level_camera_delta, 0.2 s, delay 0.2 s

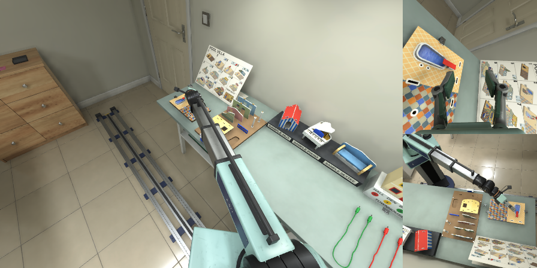R -91 686 958, -20 43 88, 34 -81 47, 60. Base. Camera 789, 0 77 64, 100 0 0

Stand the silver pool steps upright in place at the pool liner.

R506489487528486471500 B500500500
